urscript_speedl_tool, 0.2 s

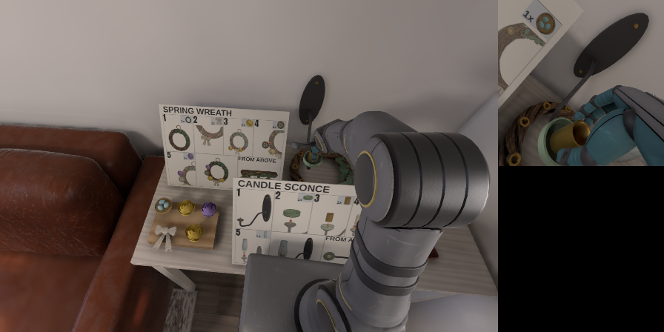R 204 584 464, 1 100 -1, 26 0 97, 38, tips 12 14 105, 18 65 106, 3 64 105. Base. Camera 776, 0 82 58, 100 0 0

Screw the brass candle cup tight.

speedl(in_tool([0.000, -0.001, -0.002, 0.01, 0.01, -0.71]), a=5)
rq_move(135)
set_thumb([0.000, 0.000, 0.000])
set_index([0.000, 0.000, 0.000])
set_middle([0.000, 0.000, 0.000])
set_base([0.000, 0.000, 0.00])
